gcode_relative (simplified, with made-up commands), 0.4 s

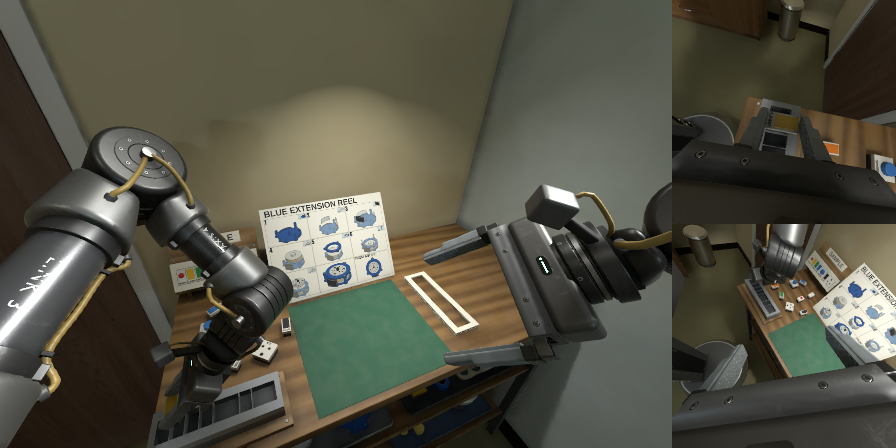R 378 -86 384, 21 73 -66, 91 10 40, 110. L 339 334 111, -34 61 -72, 88 48 0, 44. Base. Camera 140 12 614, 86 12 -49, 14 -99 0

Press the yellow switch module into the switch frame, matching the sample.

T2 G91 G1 X-3.9 Y3.0 Z-16.0 A0.0 B0.0 C0.0 S32.6
